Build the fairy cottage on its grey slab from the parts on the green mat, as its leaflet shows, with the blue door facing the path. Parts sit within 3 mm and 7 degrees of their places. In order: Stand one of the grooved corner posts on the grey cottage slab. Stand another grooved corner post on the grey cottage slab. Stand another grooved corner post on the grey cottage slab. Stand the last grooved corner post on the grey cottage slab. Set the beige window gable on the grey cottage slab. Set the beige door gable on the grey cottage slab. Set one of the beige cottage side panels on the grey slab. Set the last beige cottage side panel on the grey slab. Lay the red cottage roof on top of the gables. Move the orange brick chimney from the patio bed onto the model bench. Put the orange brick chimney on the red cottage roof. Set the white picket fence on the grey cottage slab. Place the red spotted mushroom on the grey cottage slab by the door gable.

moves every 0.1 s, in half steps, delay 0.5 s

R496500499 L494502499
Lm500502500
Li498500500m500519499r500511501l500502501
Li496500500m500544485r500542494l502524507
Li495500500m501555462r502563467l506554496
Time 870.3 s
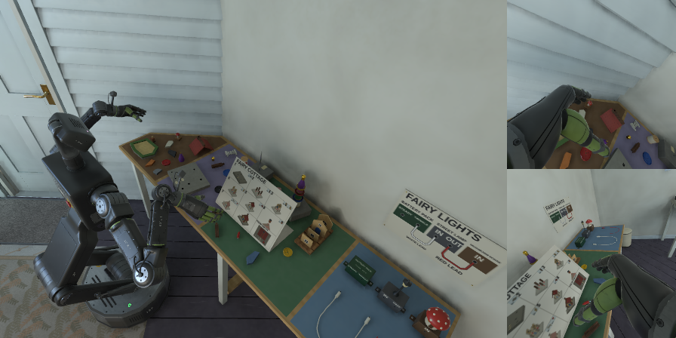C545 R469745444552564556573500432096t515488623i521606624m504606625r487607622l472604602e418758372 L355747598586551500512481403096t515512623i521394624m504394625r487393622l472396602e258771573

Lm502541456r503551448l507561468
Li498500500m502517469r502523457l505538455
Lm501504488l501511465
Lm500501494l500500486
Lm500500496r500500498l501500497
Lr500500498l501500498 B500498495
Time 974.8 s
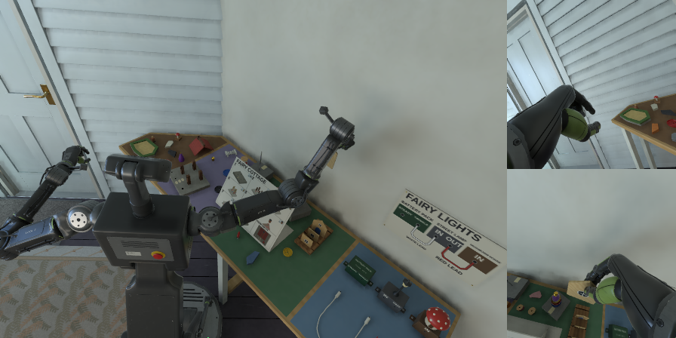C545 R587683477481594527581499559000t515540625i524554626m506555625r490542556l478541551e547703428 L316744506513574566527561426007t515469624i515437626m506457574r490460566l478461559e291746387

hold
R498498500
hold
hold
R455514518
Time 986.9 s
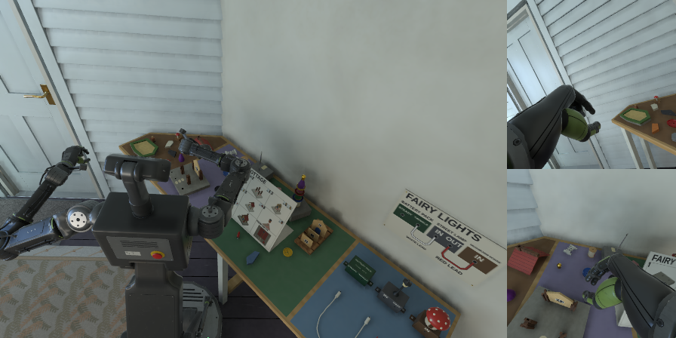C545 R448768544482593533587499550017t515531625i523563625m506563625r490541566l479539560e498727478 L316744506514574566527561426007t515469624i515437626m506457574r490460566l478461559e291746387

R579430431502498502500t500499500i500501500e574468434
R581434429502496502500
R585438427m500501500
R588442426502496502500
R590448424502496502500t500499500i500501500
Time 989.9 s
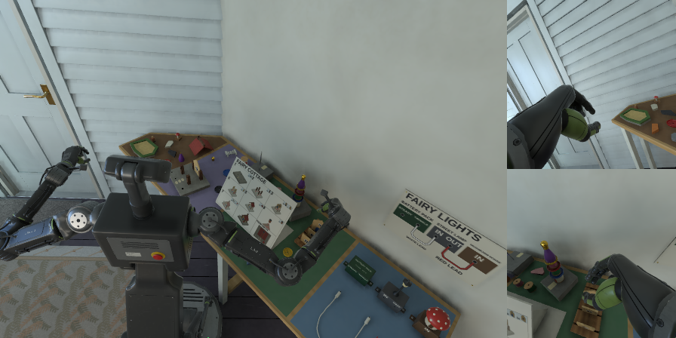C545 R595760455462583540573500568022t515528625i523565626m506565625r490541566l479539560e542736367 L316744505513574566527561426007t515469624i515437626m506457574r490460566l478461559e291746387

R521520507500500498500
R510506503
R502500500
R498498500
hold
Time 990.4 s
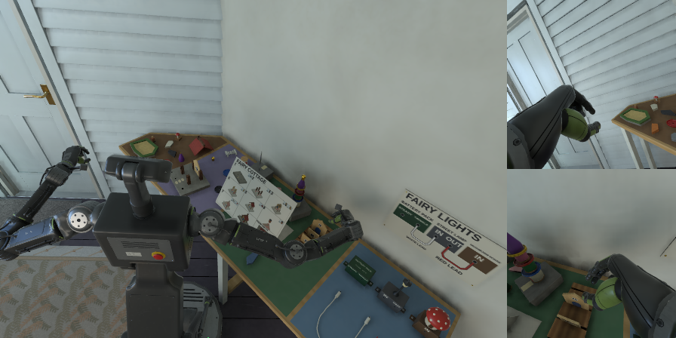C545 R613780458460582541571500570022t515528625i523565626m506565625r490541566l479539560e549738385 L316744505513574566527561426007t515469624i515437626m506457574r490460566l478461559e291746387

hold
hold
hold
hold
hold
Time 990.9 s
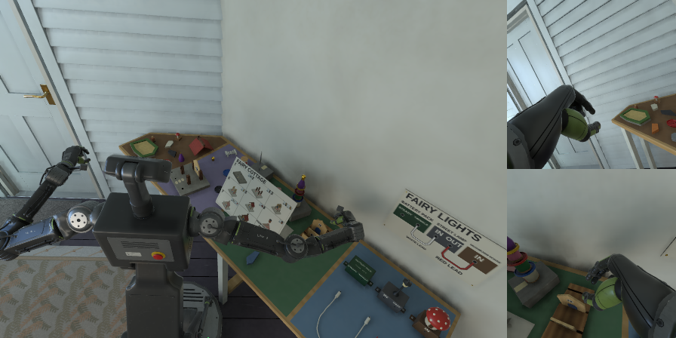C545 R615782458460582541571500570022t515528625i523565626m506565625r490541566l479539560e550737391 L316744505513574566527561426007t515469624i515437626m506457574r490460566l478461559e291746387

R493496503
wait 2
R496498501
R491504505
R485514506
R473526508
R464536509
R464542511500500502500
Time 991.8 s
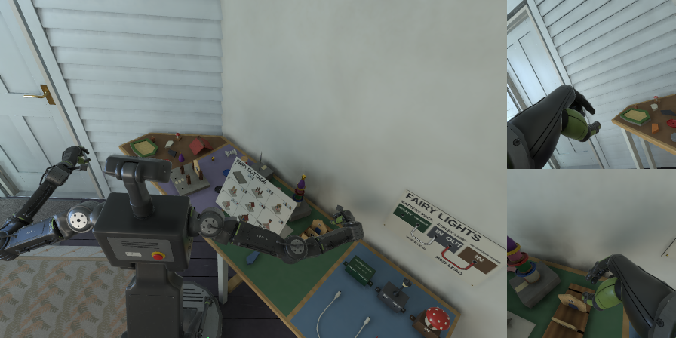C545 R614782458460582541571500570022t515528625i523565626m506565625r490541566l479539560e550738390 L316744505513574566527561426007t515469624i515437626m506457574r490460566l478461559e291746387

R468544512
R476542511
R487534508
R493522507
R495512503
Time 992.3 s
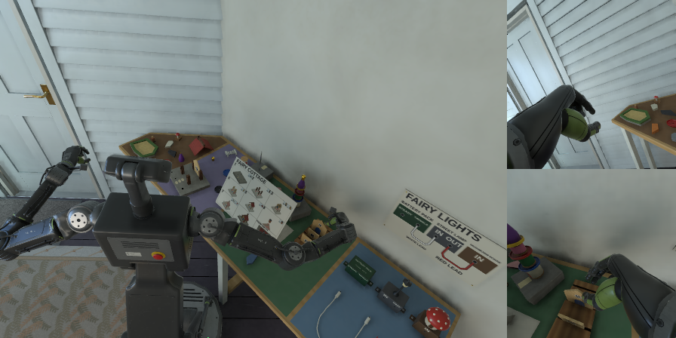C545 R608789460460582541571500570022t515528625i523565626m506565625r490541566l479539560e548742385 L316744505513574566527561426007t515469624i515437626m506457574r490460566l478461559e291746387

hold
hold
R498498502t500507500i500495500m500495500
hold
Rt500507500i500494500m500495500
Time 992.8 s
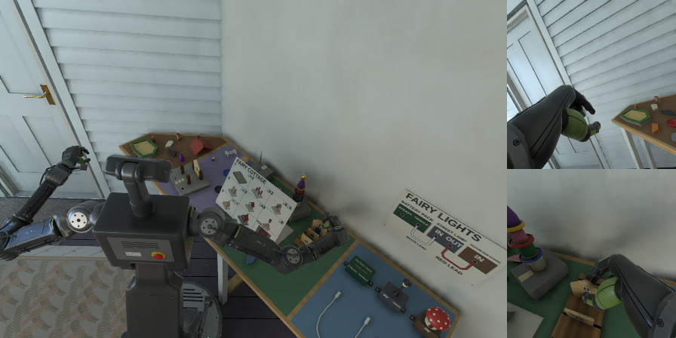C545 R604799463460582541571500570022t515528625i523565626m506565625r490541566l479539560e546746385 L316744505513574566527561426007t515469624i515437626m506457574r490460566l478461559e291746387

Rt500506500i500494500m500495500
Rt500506500i500494500m500495500
Rt500506500i500494500m500495500
Ri500494500m500494500
Rt501507498i500497499m500498499
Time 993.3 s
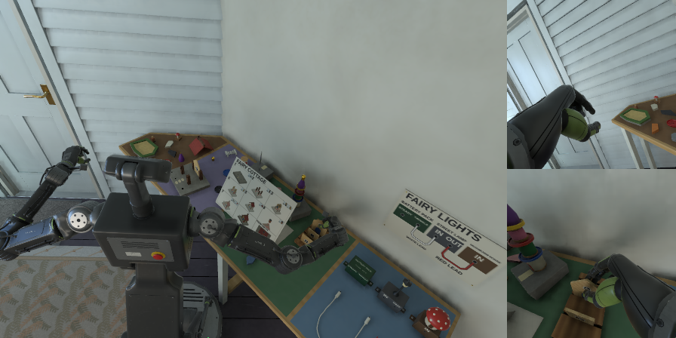C545 R604799463460582541571500570012t515534625i523561626m506561625r490541566l479539560e546747385 L316744505513574566527561426007t515469624i515437626m506457574r490460566l478461559e291746387

Rt502516494i498494497m499495497r500500498l500501498
Rt503524490i498491495m499492495r500500497l501500497
Rt503524490i497489495m499490495l501500497
Rt503522490m499489494r500500497l501500497
R498492500i497488495r500500497
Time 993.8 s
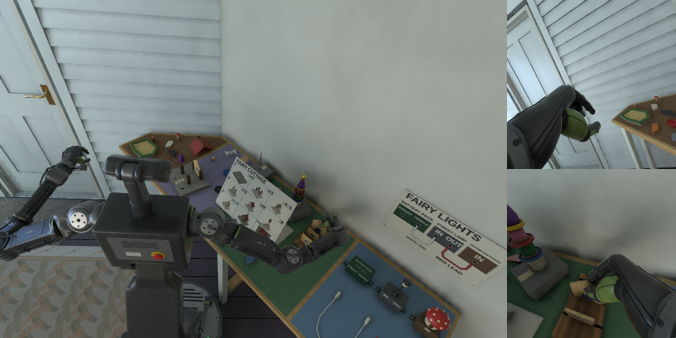C545 R604799463460582541571500570002t515538626i524555627m507555626r490541566l479539560e546747385 L316744505513574566527561426007t515469624i515437626m506457574r490460566l478461559e291746387

R498488500l500500498
R498480500t503522491m499490495r500500497l500500498
R498470502
R491456507r500501497l500501498
R480446511
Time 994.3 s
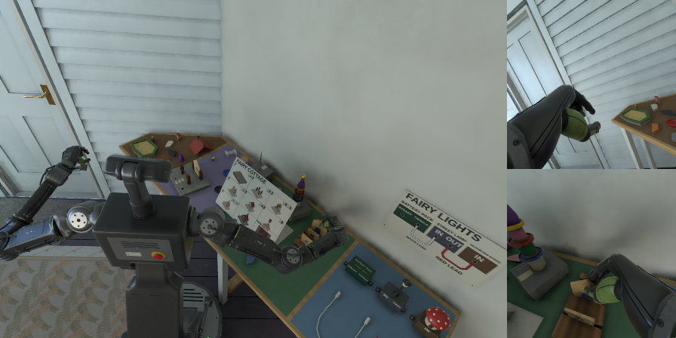C545 R604799463460582541571500570000t515541625i523555626m506556625r490540562l479539556e546747385 L316744505513574566527561426007t515469624i515437626m506457574r490460566l478461559e291746387

R465434521
R449426529500502500500r500501498l500501499
R436418539
R427412544500502500500
R422410549500502500500r499501499l500501499e500474486
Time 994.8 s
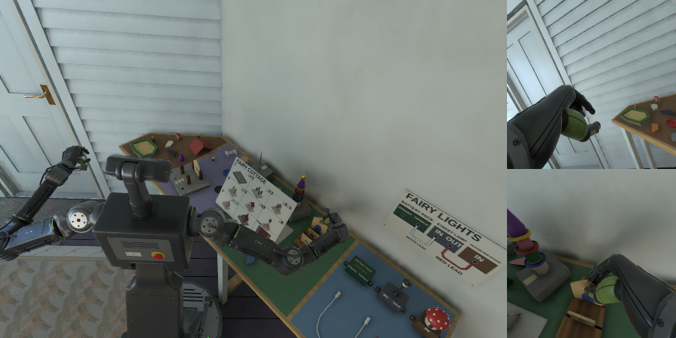C545 R603791463460582541571500570000t514541625i524555626m505555625r490541558l479540553e546744382 L316744505513574566527561426007t515469624i515437626m506457574r490460566l478461559e291746387

R422412551502504502500e504480499
R422414553e509476509
R419414555500502502500e512476518
R419416557500502500500e514478528
R419420557500504500500e517476539
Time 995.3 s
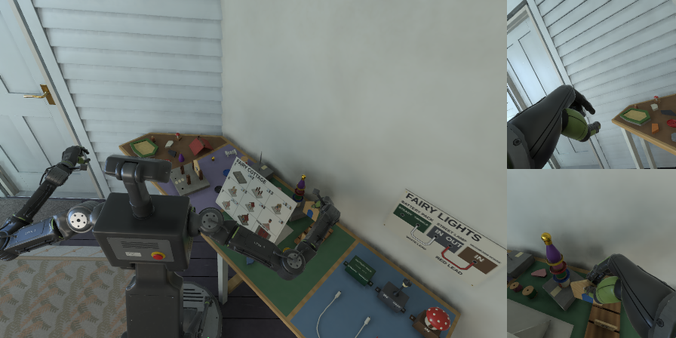C545 R587770472461582541573500569000t514541625i524555626m505555625r490542556l478541551e546736374 L316744505513574566527561426007t515469624i515437626m506457574r490460566l478461559e291746387

R416424561500504502500e519476551
R414430562500504502500
R412432564
R410438564500504500500
R406446565
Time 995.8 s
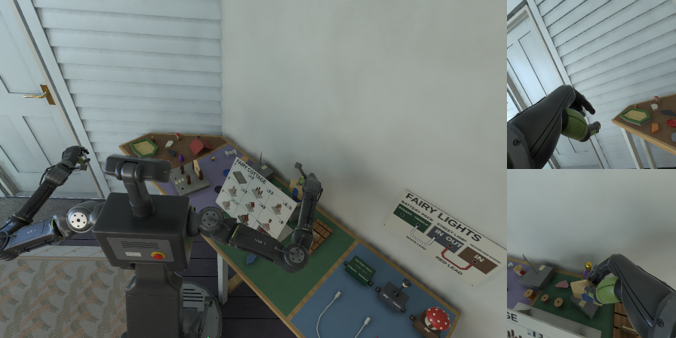C545 R566748487462582543575499566000t514541625i524555626m505555625r490542556l478542551e548730377 L316744505513574566527561426007t515469624i515437626m506457574r490460566l478461559e291746387

R401456567500504500500
R398466564500504500500
R394474563502504500500
R390488561502504500500e482460594
R389498557500504500500
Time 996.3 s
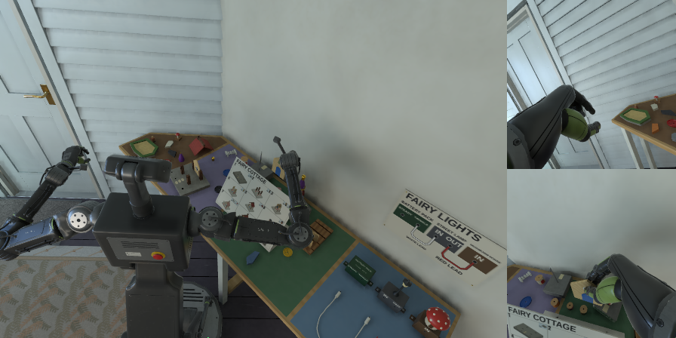C545 R543730503464582544577500563000t514541625i524555626m505555625r490542556l478542551e553722395 L316744505513574566527561426007t515469624i515437626m506457574r490460566l478461559e291746387

R390508551500504500500
R388520548500504500500
R388528544502504500500
R389536539500504502500e447482589
R390544535500504502500e439482586
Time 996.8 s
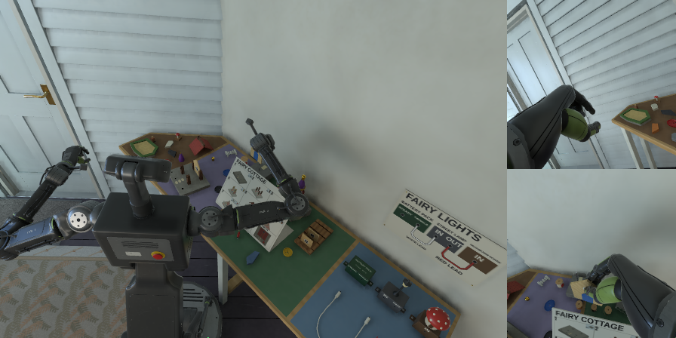C545 R515724521466582546580499561000t514541625i524555626m505555625r490542556l478542551e551712420 L316744506513574566527561426007t515469624i515437626m506457574r490460566l478461559e291746387

R390548531502504500500
R391554525t502522491r500501500
R394558521500504500500
R396562519e419516571
R398564518500502500500e414520564
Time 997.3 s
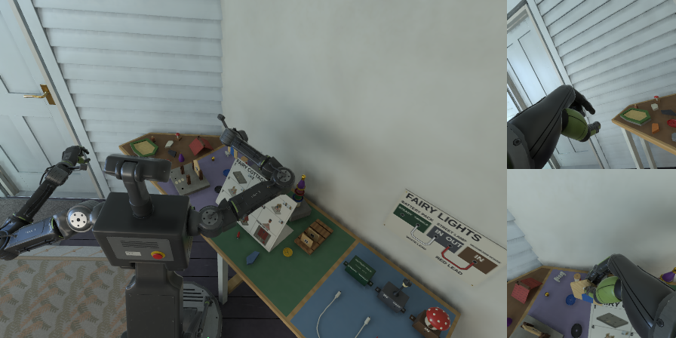C545 R485731533467582547582500557000t514541625i524555626m505555625r490542556l478542551e540705446 L316744506513574566527561426007t515469624i515437626m506457574r490460566l478461559e291746387

R399564514502502500500e407526559
R399568512e403536553
R400568510502502500500e401538544
R404570508500502500500e400542536
R414562506500502500500e409540525
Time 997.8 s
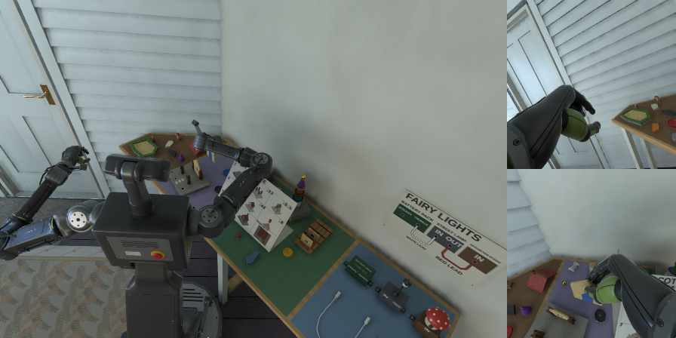C545 R456747541469582548584500555000t514541624i524555626m505555625r490543556l478542551e519707467 L316744506513574566527561426007t515469624i515437626m506457574r490460566l478461559e291746387

R427552504e423532515
R449538501
R470522498
R488508498
hold
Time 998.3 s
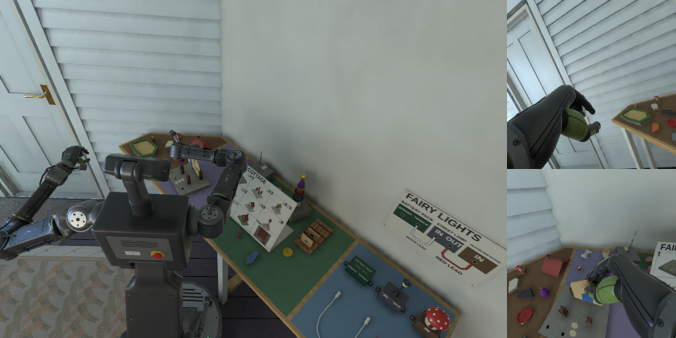C545 R428766544470582549585499553000t514541624i524555626m505555625r490543556l478542551e494716480 L315744506513574566527561426007t515469624i515437626m506457574r490460566l478461559e291746387

R502498498500502502500
hold
R500498498500500500500
hold
hold
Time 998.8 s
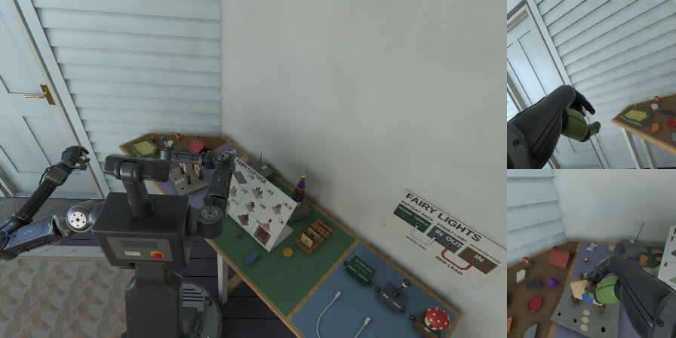C545 R418774545470582549585499553000t514541624i524555626m505555625r490543556l478542551e481722482 L316744506513574566527561426007t515469624i515437626m506457574r490460566l478461559e291746387

hold
hold
R505498497i497487495
R507498495
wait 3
R504502501500502500500
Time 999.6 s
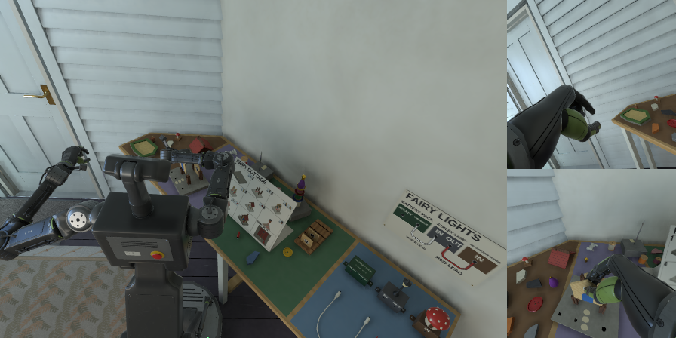C545 R418774545470582549585499552000t514541624i524555626m505555625r490543556l478542551e480722482 L315744506513574566527561426007t515469624i515437626m506457574r490460566l478461559e291746387

R506506503500504500500
R507510505500504500500
R507508505500504500500
hold
R502500498
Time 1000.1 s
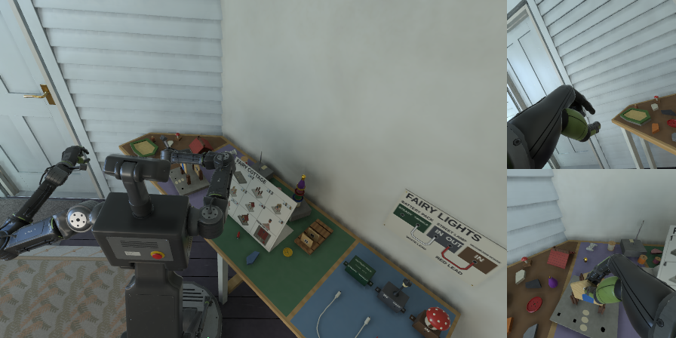C545 R418774545470582549585499552000t514541625i523555626m505555625r490543556l478542551e481722482 L316744506513574566527561426007t515469624i515437626m506457574r490460566l478461559e291746387

hold
hold
hold
hold
hold
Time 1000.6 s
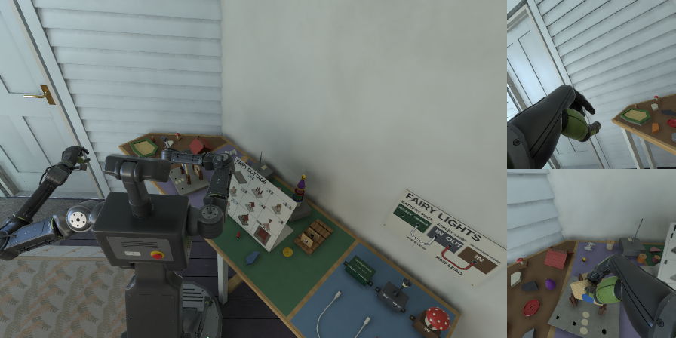C545 R419776546472582550587499550000t514541625i523555626m505555625r490543556l478542551e480724482 L315744506513574566527561426007t515469624i515437626m506457574r490460566l478461559e291746387

R502496498500500502500
R500496500
R500498500
R500502500
R502504500
R504504499
R504504499
R503504496
R501504496
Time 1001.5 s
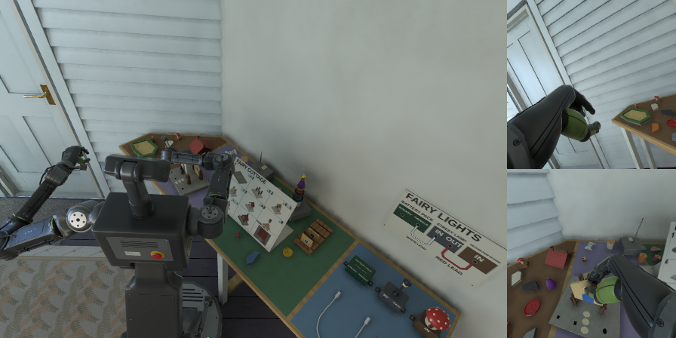C545 R419777546471582550587500550000t514541625i523555626m505555625r490543556l478542551e480724482 L316744506513574566527561426007t515469624i515437626m506457574r490460566l478461559e291746387

R501504496
R502502498
R502500498
hold
hold
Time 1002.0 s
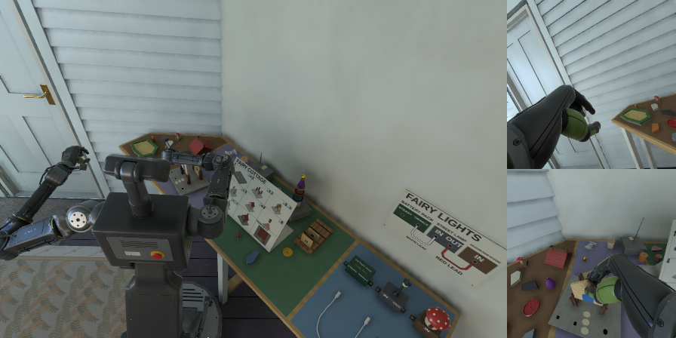C545 R419778547471582550587500550000t514541625i523555626m505555625r490543556l478542551e480725482 L316744506513574566527561426007t515469624i515437626m506457574r490460566l478461559e291746387

hold
R502504498
R502512498
R502522498e494532497
R501530496e497534495
R503534496
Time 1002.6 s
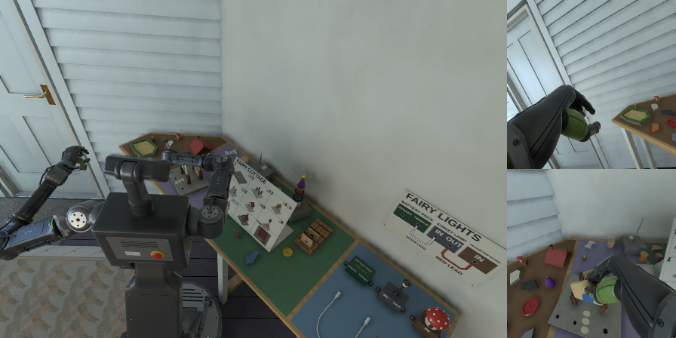C545 R419779547471582550587500550000t514541625i523555626m505555625r490543556l478542551e480726482 L316744506513574566527561426007t515469624i515437626m506457574r490460566l478461559e291746387

R502532498
R500532498e493532495
R500532498e495540491
R502526498
R502518498
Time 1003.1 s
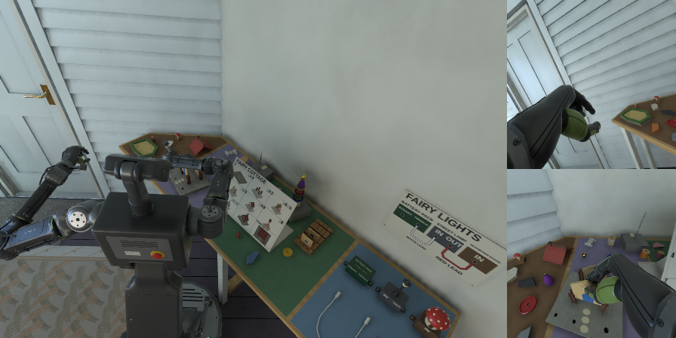C545 R419785546471582550587500550000t514540625i523555626m505555625r490543556l478542551e479731482 L316744506513574566527561426007t515469624i515437626m506457574r490460566l478461559e291746387

R502512498502500500500
R503508496
hold
hold
hold
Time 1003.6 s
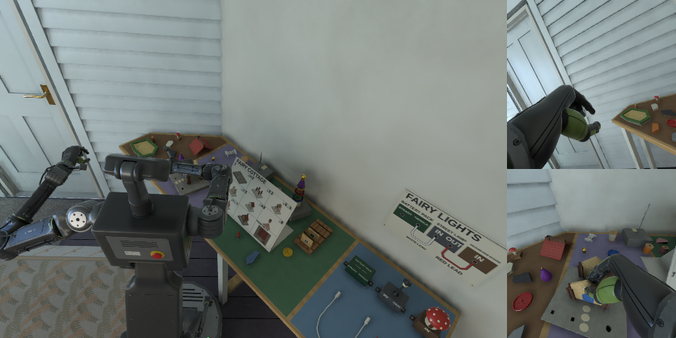C545 R419793547471582550587500550000t514540625i523555626m505555625r490543556l478542551e478738480 L316744506513574566527561426007t515469624i515437626m506457574r490460566l478461559e291746387

Rt501511496i499493497m500495497
Rt500499500i500499500m500499500
R502502498t500498500i500502500m500502500
Rt500496500i500504500m500504500
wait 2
Rm500499500r500498503l500498503
Rt501499500m501499500r500499503l500499503
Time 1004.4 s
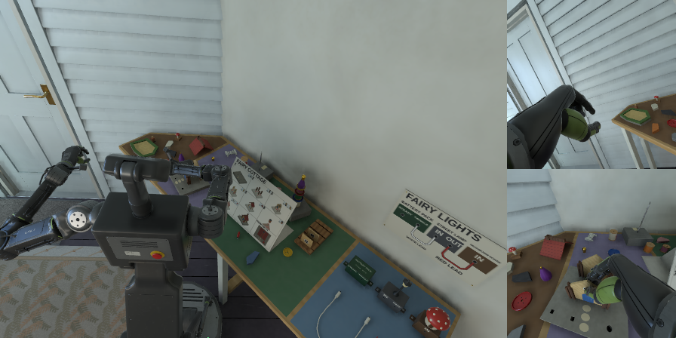C545 R419795547471581550587500550001t514539625i523555626m505556625r490543556l478542551e478740480 L315744506513574566527561426007t515469624i515437626m506457574r490460566l478461559e291746387

Rt501497500i501502500m501502500r500498506l501498506
Rr500499504l501500504
Rl500500503
Rr500500502l500500502
Rt501498500i500502500m500501500r500500502
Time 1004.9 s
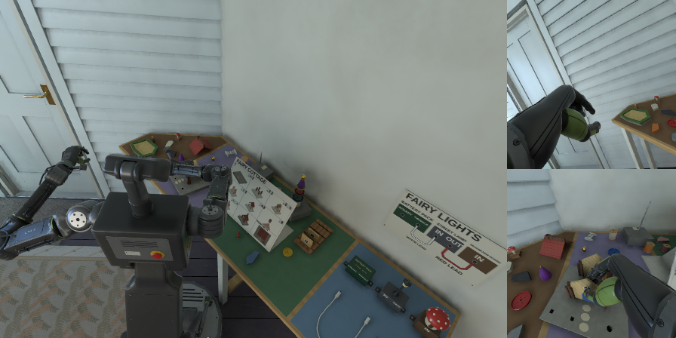C545 R419796547471582550587500550009t514535625i523559626m505559625r490543557l478542551e478740480 L316744506513574566527561426007t515469624i515437626m506457574r490460566l478461559e291746387

Rr500500502
Rt500499500m500501500r500500502l501500501
hold
R502496498
R503494496r500500501l500499501
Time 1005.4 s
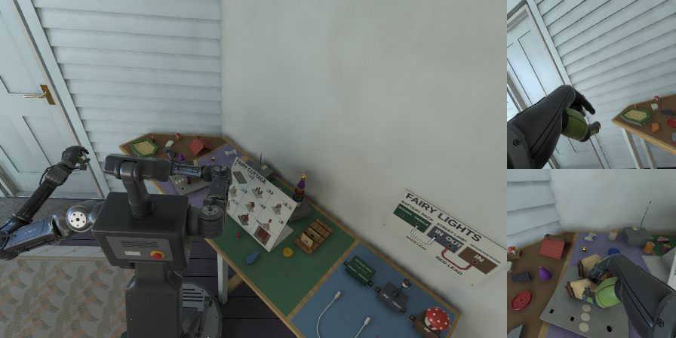C545 R419795547471581550587500550013t514533625i524561626m506561625r490541563l478540557e478740480 L316744506513574566527561426007t515469624i515437626m506457574r490460566l478461559e291746387

R505486495
R507474491
R518460484t500501500i500499500m500499500
R532448474500502502500
R551438467497502504500t500504499i500498499e561466499
R571434460497502506500t501509498i499495499m500497499r500500498l501500498e582458492
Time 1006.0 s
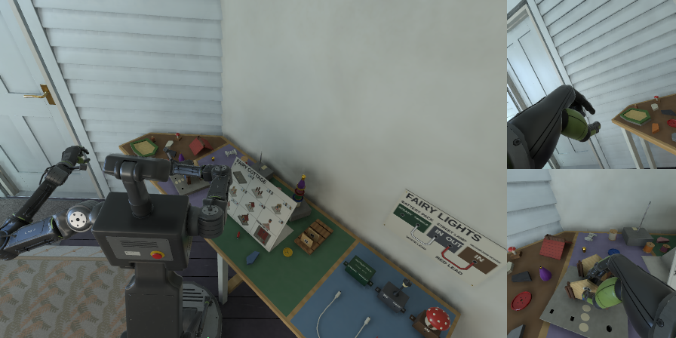C545 R419795546471581550587500550016t515531625i524562626m506562625r490541566l479539559e478740480 L315744506513574566527561426007t515469624i515437626m506457574r490460566l478461559e291746387

R587434454497502506500t500503500i500498500m500499500r500499500l501500500
R596436449497504506500t501508498i499496499m500496499r500500499l500500499
R599440448497504506500t500499500i500501500m500499500r500500501l500500501
R602442448497504508500t500507498i500496499m500496499r500500499l500500499e602466450
R602444448495502507500t500499500i500501500m500500501r500500501l500500501
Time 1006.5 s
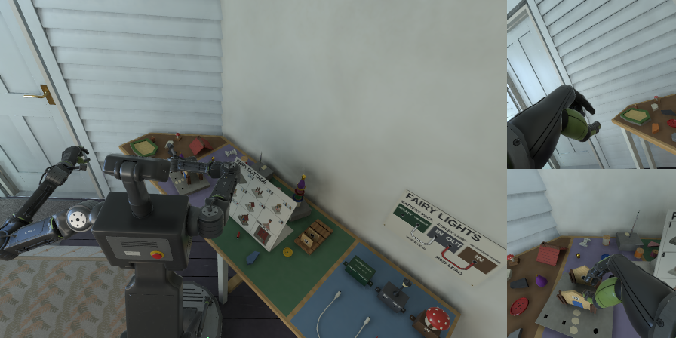C545 R427782541470581550587502549012t515534624i524561625m506561625r490541566l478539560e488734480 L315744506514574566527561426007t515469624i515437626m506457574r490460566l478461559e291746387

R605444446495502505500t500507498i499497499m500497499r500500498l500501499
R605444444497504506500t499495502i500502501m500501501r500500501l500500501
R605448444497504508500t500502500i500499500m500498499r500500499l501500499e588474408
R605450446497504508500t501509497i500495499m500495498r500501498l501500497e582472395
R607452447497504508500t500496501i501500501m500500501r500500501l500500501
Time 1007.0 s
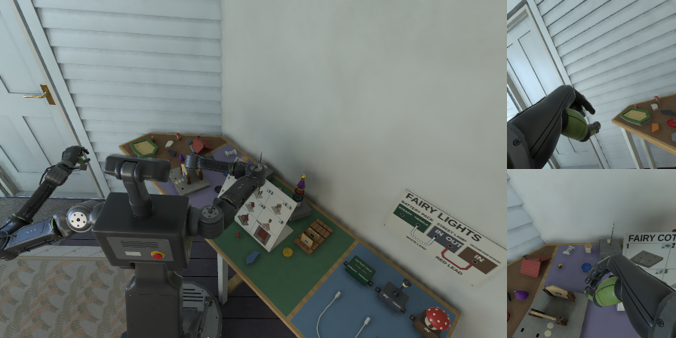C545 R453766527467580549588508546001t516541623i523557624m506557624r490540565l479539559e515726471 L316744506513574566527561426007t515469624i515437626m506457574r490460566l478461559e291746387

R601456448497502506500l500500502
R588460452497502506500r500500502l500500502
R568468461497502506500
R546480474m500501500
R526488488
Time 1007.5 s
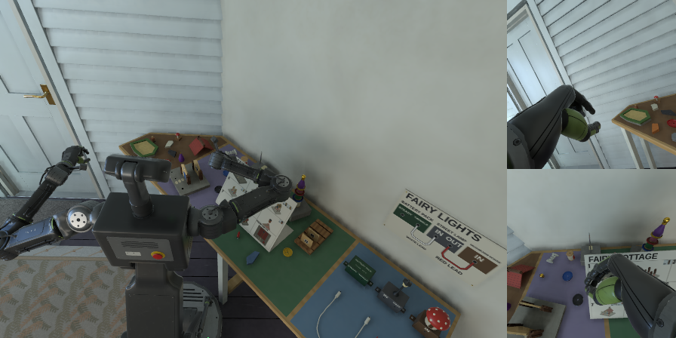C545 R480752513463579548589515543000t516545622i523555624m506554623r490541564l479539557e540718447 L316744506513574566527561426007t515469624i515437626m506457574r490460566l478461559e291746387

R511494495
hold
hold
R500500500
hold
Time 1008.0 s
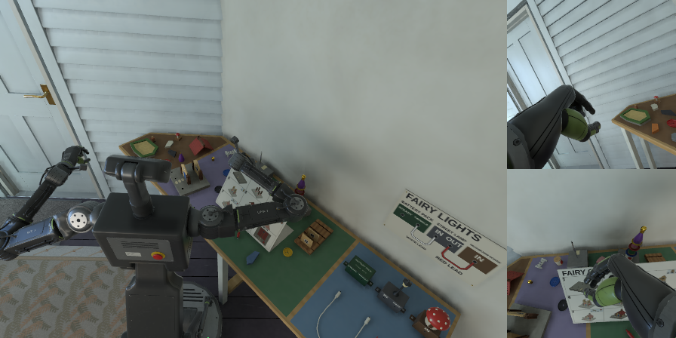C545 R499744503461579547589520541005t515537624i524557626m506557625r490540566l479539560e551717422 L316744505513574566527561426007t515469624i515437626m506457574r490460566l478461559e291746387

hold
R498500500
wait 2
R500500498
hold
Li500499500
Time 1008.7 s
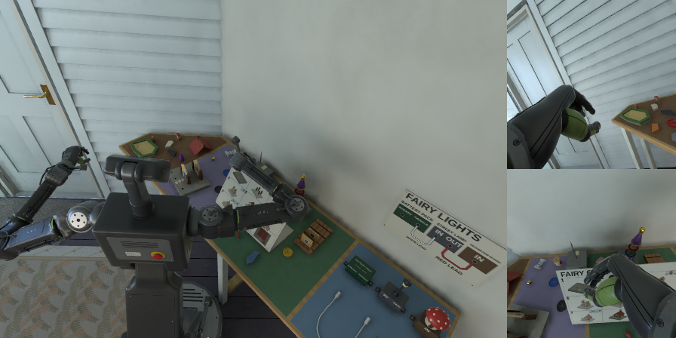C545 R499744503461579547589520541006t515537624i524557626m506557625r490540566l479539560e551717421 L316744506513574566527561426007t515469624i515437626m506457574r490460566l478461559e291746387

Lt500505501i500493501m500500504
Lt499518503i501483502m499498519
Lt500532501i503470501m498478541
Lt500535498i506472499m497449545
Lt501526496i506479497m501441529
Li505487497
Lm502482500
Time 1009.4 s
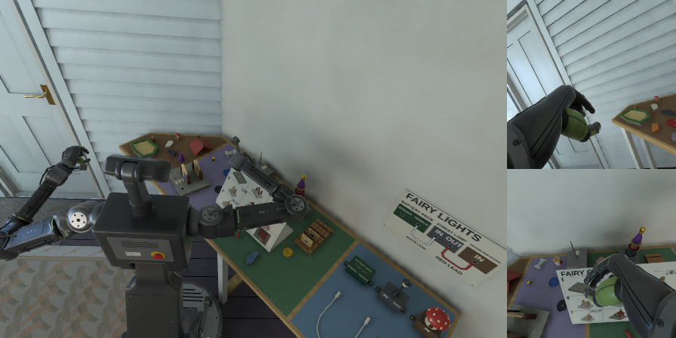C545 R499744503461579547589520541006t515537624i524557626m506557625r490540566l479539560e551717421 L316744506513574566527561426012t515472625i516433626m506457577r490460566l478461559e291746387

hold
Li501498500
B500499499
B497495491
B491487477
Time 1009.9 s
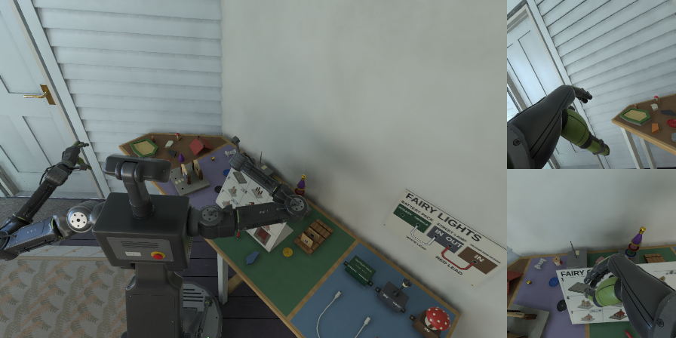C545 R499744503461579547589520541006t515537624i524557626m506557625r490540566l479539560e551717421 L316744506513574566527561426096t515511623i523397625m506397626r490460566l478461559e291746387

B484478460
B478470446
B474465437
B473462432
B473462432
B474465436
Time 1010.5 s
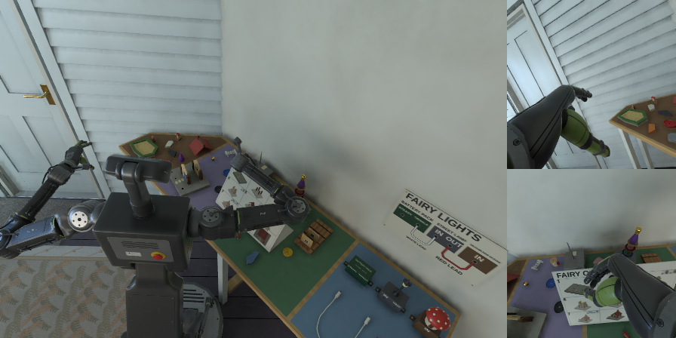C545 R503744500463579548590519538006t515537624i524557626m506557625r490540566l479539560e554717415 L320745508516574565525561425096t515512623i524394624m506394626r490460566l478461559e294746389

B478471446
B484478459
B490486475
B496493489
B498492488
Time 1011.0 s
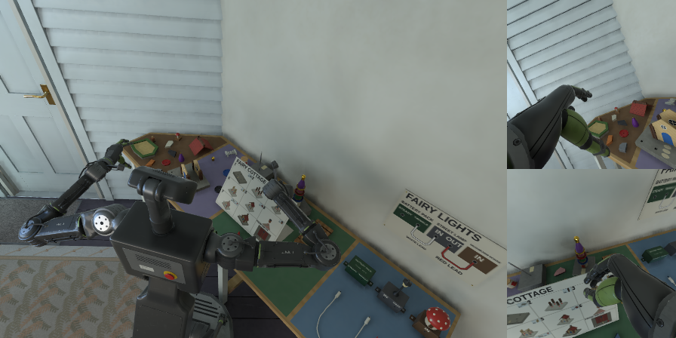C545 R545744462474579556597520517006t515537624i524557626m506557625r490540566l479539560e573717369 L368743512530574560507561421096t515512623i524394624m506394626r490460566l478461559e313746403

B497482474
B494471456
B491461443
B489455435
B488452432
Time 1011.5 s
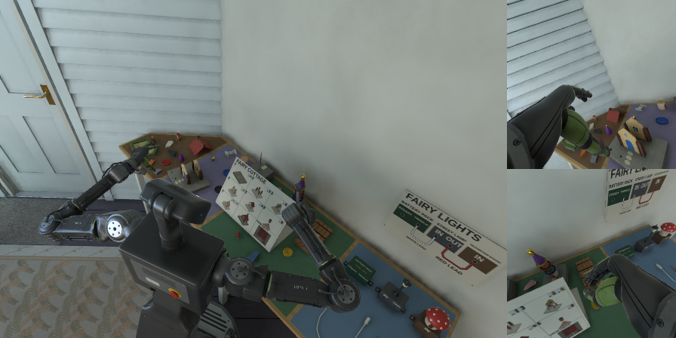C545 R563744436482579559598520504006t515537624i524557626m506557625r490540566l479539560e579717341 L394743509537574556496561421096t515512623i524394624m506394626r490460566l478461559e326746409

R494496499500500500500 B489454434
B490459439
B492467450
B494476464
B497487481
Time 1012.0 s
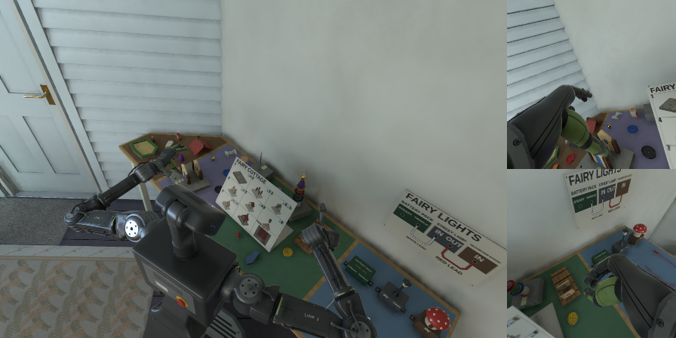C545 R586745406492579561597520487006t515537624i524557626m506557625r490540566l479539560e586717308 L433744506546574548483561423096t515512623i524394624m506394626r490460566l478461559e348746419

hold
hold
hold
hold
hold
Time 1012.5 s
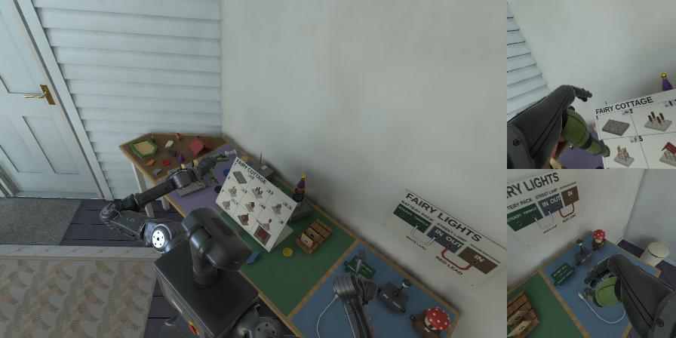C545 R607745363504579561592520468006t515537624i524557626m506557625r490540566l479539560e588717269 L477744493555574538468561428096t515512623i524394624m506394626r490460566l478461559e377746425

hold
hold
R500498500
hold
hold
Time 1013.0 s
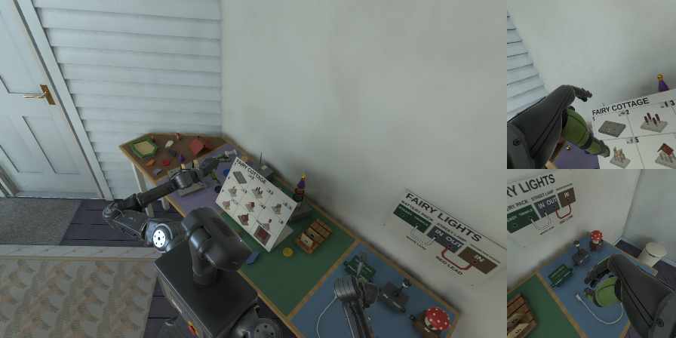C545 R607744363505579561592520467006t515537624i524557626m506557625r490540566l479539560e587717267 L478744493556574537467561428096t515512623i524394624m506394626r490460566l478461559e378746425

hold
hold
hold
hold
hold
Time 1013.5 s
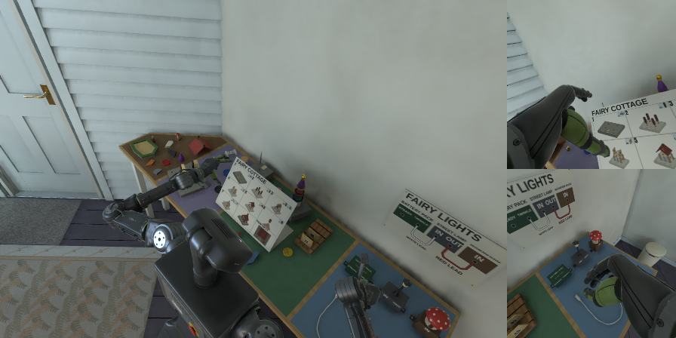C545 R608744362505579561592520467006t515537624i524557626m506557625r490540566l479539560e587717267 L479744492556574538467561428096t515512623i524394624m506394626r490460566l478461559e378746425

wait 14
L500500498t500498501i500502501m500502500
L505504493496496499500
L512512488492492499500t500492501i500507501m500504499
L523522479486488498500i500505501m500504500
L533532468480484495500t500491501i500509500m500509500
L540538459477480495500t500495500m500511500
L545540456474482496500t500489500i500504498m500512500
L540534459478486497500t500494500i500507499m500505500e528450557
